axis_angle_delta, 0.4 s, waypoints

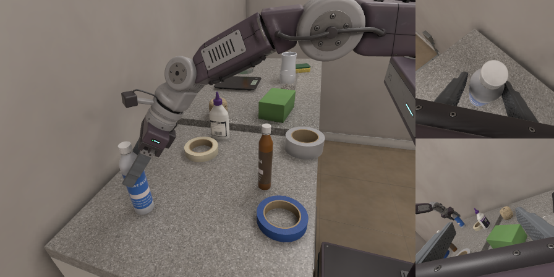R 264 -430 273, 84 54 -7, 49 -80 -34, 110. L 721 330 127, 53 31 -79, 51 -86 0, 62. Camera 355 682 490, 35 -77 -53, -93 -36 -9

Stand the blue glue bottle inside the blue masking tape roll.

right position: 0.0 0.0 0.0; rotation: -0.51 -0.86 0.03 0.1
left position: 0.3 0.1 -0.3; rotation: 0.53 -0.62 -0.58 0.2
